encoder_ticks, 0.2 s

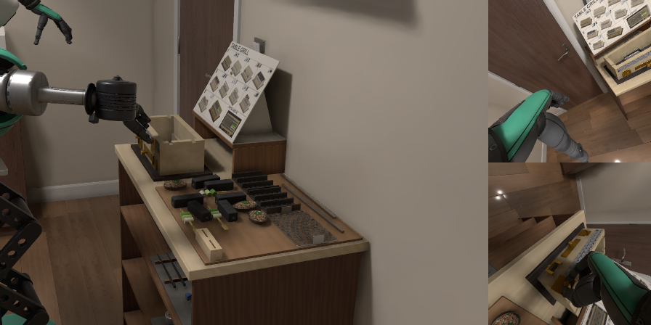R joints 93 37 -98 114 50 -58 -9, 509 -31 950, 58 -33 -75, 17 94 -28, 1, tips 15 34 124, 16 55 126, 7 45 63, -10 43 56, -22 42 51. L joints 77 111 -45 108 104 -78 3, 364 498 1189, 0 0 -100, -100 0 0, 96, tips 15 12 123, 21 -106 124, 4 -106 125, -13 -107 122, -28 -104 102. Torso joints 274. Base. Camera -166 -1660 1525, 51 79 -34, 85 -52 5
3112,2473,932,3341,2621,1388,1945,1,15,34,124,16,55,126,7,45,63,-10,43,56,-22,42,51,2928,3306,1541,3276,3231,1161,2084,96,15,12,123,21,-106,124,4,-106,125,-13,-107,122,-28,-104,102,274,0,0,2048

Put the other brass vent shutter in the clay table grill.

3087,2398,931,3280,2591,1389,1968,0,16,47,120,19,42,121,7,45,63,-10,43,56,-22,42,51,2929,3307,1542,3278,3231,1160,2085,96,15,12,123,21,-106,124,4,-106,125,-13,-107,122,-28,-104,102,274,0,0,2048
